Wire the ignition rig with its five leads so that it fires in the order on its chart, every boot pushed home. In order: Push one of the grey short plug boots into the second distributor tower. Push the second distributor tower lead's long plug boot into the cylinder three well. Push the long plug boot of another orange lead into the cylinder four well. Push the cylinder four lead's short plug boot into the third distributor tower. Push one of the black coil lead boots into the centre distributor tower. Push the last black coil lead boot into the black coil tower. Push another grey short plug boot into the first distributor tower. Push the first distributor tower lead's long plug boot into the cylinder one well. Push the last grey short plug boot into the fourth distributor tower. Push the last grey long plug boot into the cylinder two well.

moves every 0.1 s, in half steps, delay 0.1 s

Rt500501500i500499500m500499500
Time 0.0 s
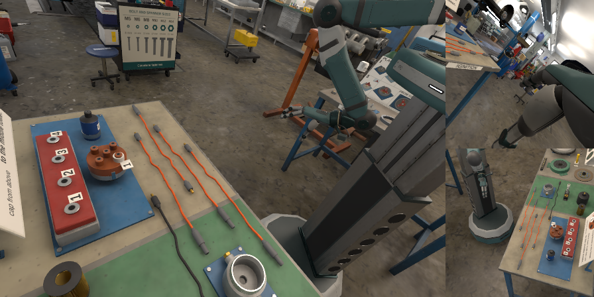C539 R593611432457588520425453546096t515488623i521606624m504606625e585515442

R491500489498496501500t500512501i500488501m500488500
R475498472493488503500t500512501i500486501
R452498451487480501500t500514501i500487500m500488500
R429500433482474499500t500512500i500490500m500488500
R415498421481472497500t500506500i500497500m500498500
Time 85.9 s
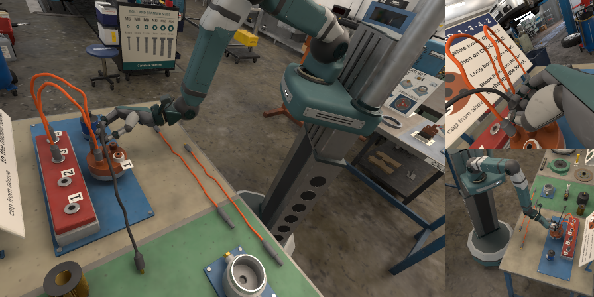C539 R443606371453534418413500550013t514534623i521562625m504562625e519507411

hold
hold
hold
hold
hold
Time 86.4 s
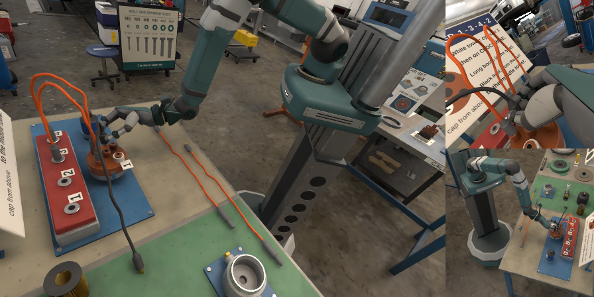C539 R443606371453534418413500550013t515534623i520562625m504561625e519507411

hold
hold
hold
hold
hold
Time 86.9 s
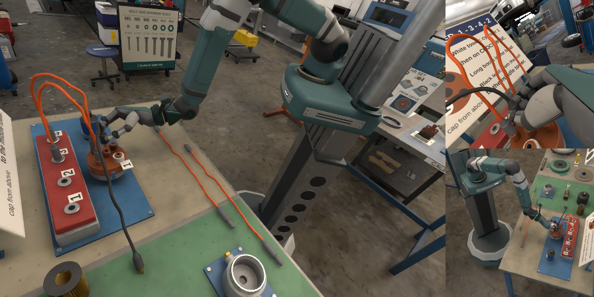C539 R443606371453534418413500550013t515534624i520562625m504561625e519507411

hold
hold
hold
hold
hold
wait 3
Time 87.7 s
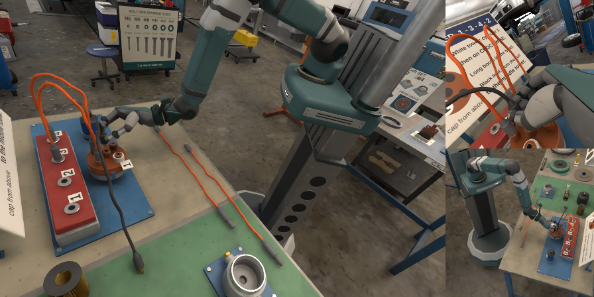C539 R443606371453534418413500550013t515534624i520562625m504561625e519507411

hold
hold
hold
hold
hold
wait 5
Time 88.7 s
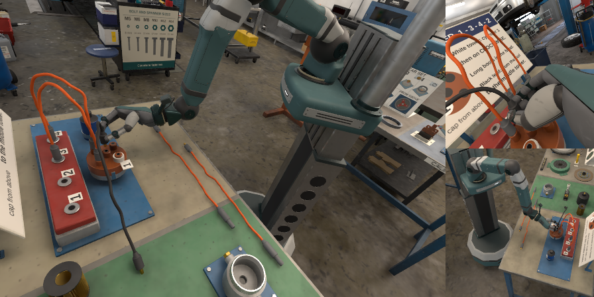C539 R443606371453534418413500550013t515534624i520562625m504561625e519507411

hold
hold
hold
hold
hold
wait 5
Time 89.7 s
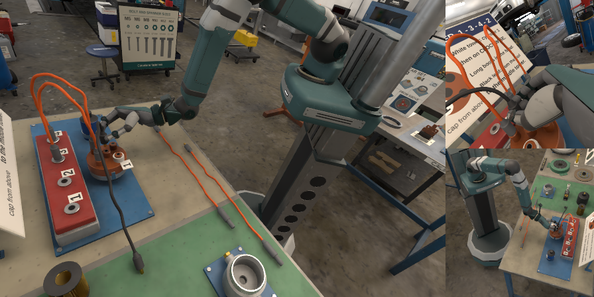C539 R443606371453534418413500550013t515534624i520562625m504561625e519507411

hold
hold
hold
hold
hold
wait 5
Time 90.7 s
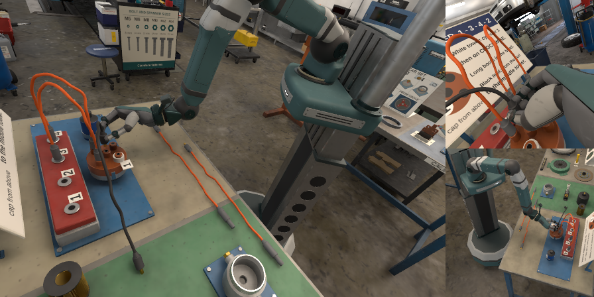C539 R443606371453534418413500550013t515534624i520562625m504561625e519507411

hold
hold
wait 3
R502512499494500502500
R504522500491502504500
R503522501
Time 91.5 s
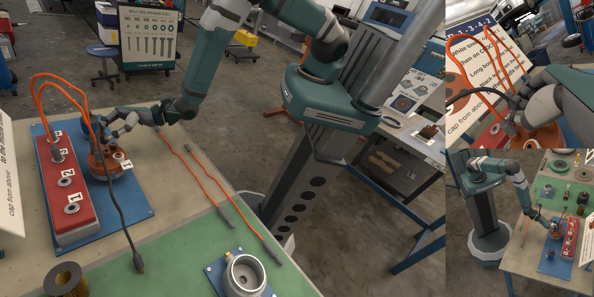C539 R443606371453533418413500550013t515534624i520562625m504561625e519508410

R500514500
R501512502
R501514502
hold
hold
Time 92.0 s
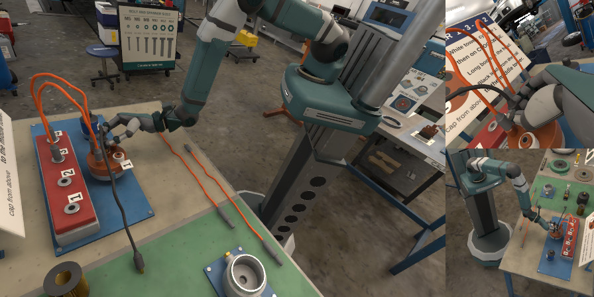C539 R443610371452530417414501550012t516534624i520562625m504561625e517513410

Rt501521492
hold
R502506499
hold
R502498499
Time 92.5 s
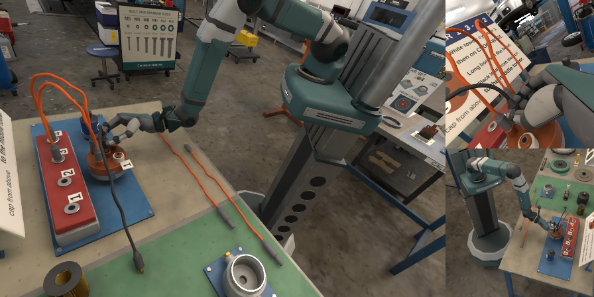C539 R443610371452530417414501550012t517534624i520562625m504561625e517513410

R500492500
hold
R499498503
R499506503
R501512502
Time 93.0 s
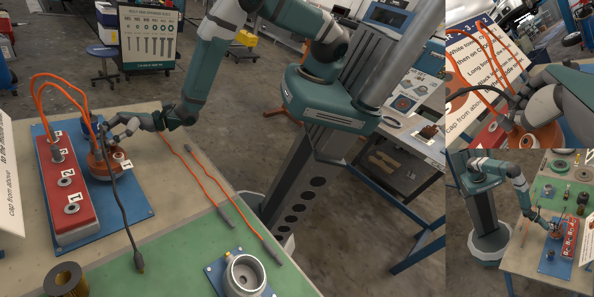C539 R443610371452530418414501550012t515534623i520562625m504561625e517512410

hold
R500504500
hold
hold
R502508499t502525490i500482493m501494498
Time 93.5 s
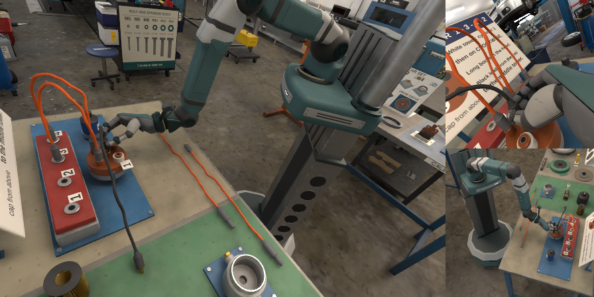C539 R443611371452530418414501551012t516534623i520562625m504561625e517514410

R502512499t503530486i500478491m501492497
R504518498t503530485i499478490
R504524498t503532484i497476489m500489496
R504528498t503532485
R506530498
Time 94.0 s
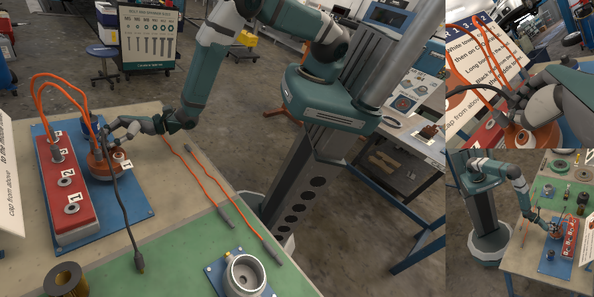C539 R443613371452530417414500550012t517535623i524561625m504562625e517516410

R501526497
Ri489481492m501488495
R498520496
R498520496t499532485i491479491
Ri497477490
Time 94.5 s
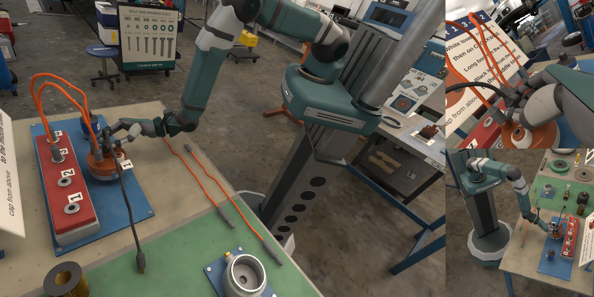C539 R444615372452529417414500550011t521535623i523562625m505561625e516518410

hold
hold
hold
hold
hold
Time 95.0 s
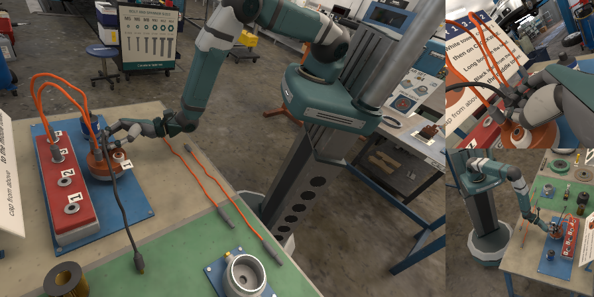C539 R444615372452529417414500550011t522534624i527561625m506561624e516518410

hold
R501510497t498527489i494481493m499491497
R499502498500500500500t499511497i497493498m500496499
R499500498t500499500i501501500m500501500
R501496502t500497500i502503500m501503500
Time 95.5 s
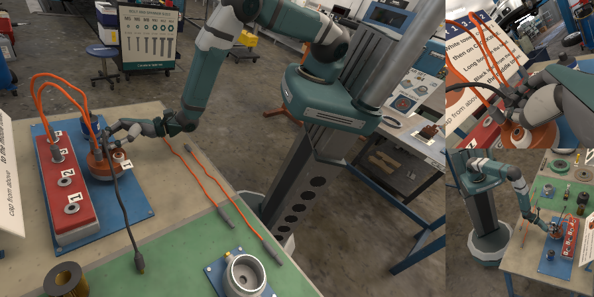C539 R444615372452529417414500550012t522533624i525561626m505561625e516518410

R507488510500502500500t500496500i502505500m500505500
R516478521503502501500t497493500i499507500m500508500
R540462531513500505500t495494500i497505500m499505500
R561448530525494513500t495496500i496502500
R566458506538488518500i496500499
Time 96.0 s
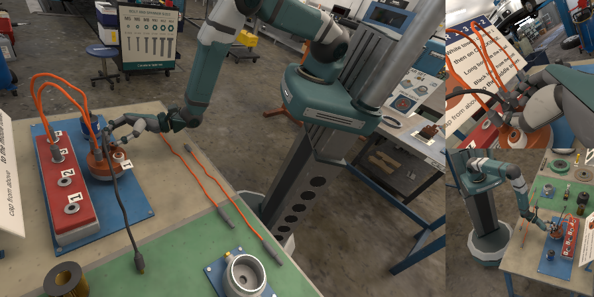C539 R447611376451532419414497551028t519526624i526569626m505569625e517512411

R559480476547480519500t498500500m499500500
R550498454550476520500i498500500
R547506447550474520500t499500500
R545510443548474520500
R542512442549472522500
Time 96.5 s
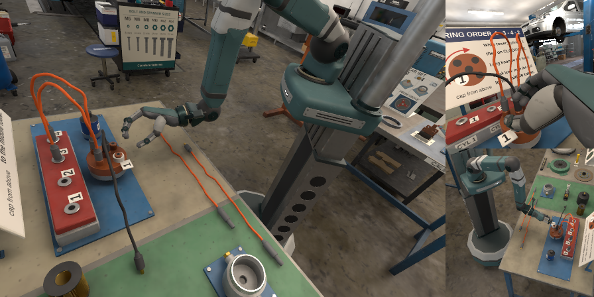C539 R462607371456555429411465528029t516525624i521569625m504569625e522503408

R541514439547472523500
R541514439547472523500
R541514439545472524500
R540516437543472525500
R539518435542470527500
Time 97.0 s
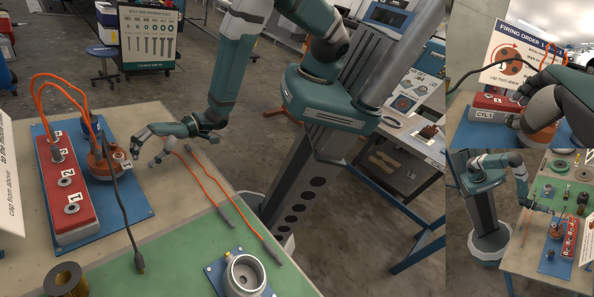C539 R472611357458573446418444487029t515525624i521569625m504569625e527502399

R538518433543470529500
R538520433541470530500
R538522433540470531500
R538522431539470533500
R534522428537470534500
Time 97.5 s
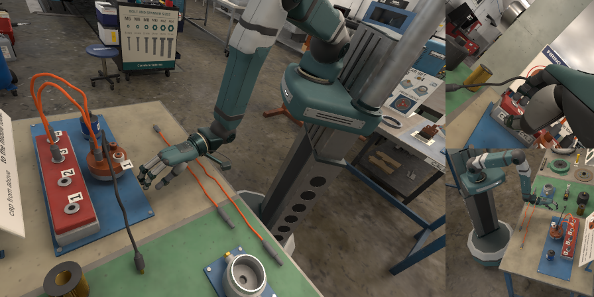C539 R481616341450578463443438446029t515525624i521569625m504569625e533505389

R534524428537470534500
R534526428536470537500
R532528427531472537500
R526532430529474536500
R516532441523480527500
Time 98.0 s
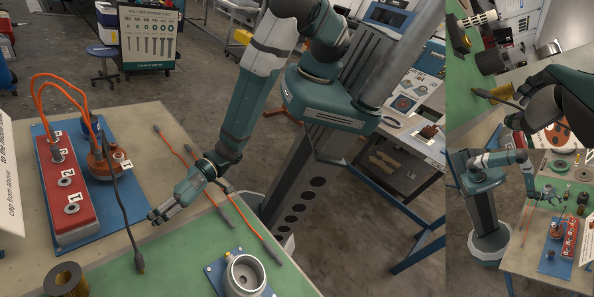C539 R489622324434570472480448417029t515525624i521569625m504569625e539512379

R507530456514486518500
R501518473508494508500
hold
R502500499500500500500
hold
